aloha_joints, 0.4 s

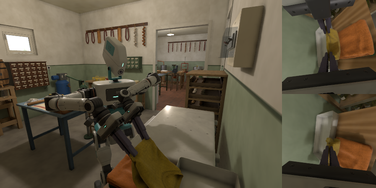R joints 99 38 -91 74 -87 48 92, 715 -152 1028, 62 41 -67, -55 -39 -74, 6. L joints 115 -5 -111 74 -114 71 22, 649 -57 1033, 79 7 -61, -54 -39 -75, 6. Torso joints 304. Base. Camera 1147 -348 1388, -85 46 -24, 48 88 -1
[2.004, -0.085, -1.937, 1.297, -1.982, 1.238, 0.388, 0.05, 1.725, 0.668, -1.588, 1.295, -1.526, 0.845, 1.613, 0.05, 0.304, 0.000, 0.000, 0.000]

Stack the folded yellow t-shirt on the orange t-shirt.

[2.001, -0.088, -1.936, 1.313, -1.987, 1.242, 0.413, 0.05, 1.722, 0.687, -1.591, 1.323, -1.535, 0.837, 1.626, 0.05, 0.304, 0.000, 0.000, 0.000]
